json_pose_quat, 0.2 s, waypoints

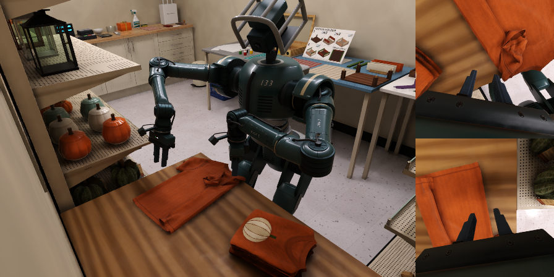R 485 -168 915, 25 3 -97, 9 -100 -1, 39. L 317 85 922, 6 -4 -100, -66 -75 -1, 36. Base. Camera 935 718 1551, -54 -69 -49, -76 64 -6
{"right": {"position": [0.485, -0.168, 0.915], "rotation": [0.010, -0.991, -0.046, -0.128], "gripper": 0.039}, "left": {"position": [0.317, 0.085, 0.922], "rotation": [0.007, 0.934, -0.355, 0.032], "gripper": 0.036}, "base": [0.000, 0.000, 0.000]}

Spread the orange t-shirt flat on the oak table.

{"right": {"position": [0.501, -0.166, 0.909], "rotation": [0.010, -0.991, -0.046, -0.129]}, "left": {"position": [0.320, 0.068, 0.913], "rotation": [0.008, 0.906, -0.423, 0.027]}}
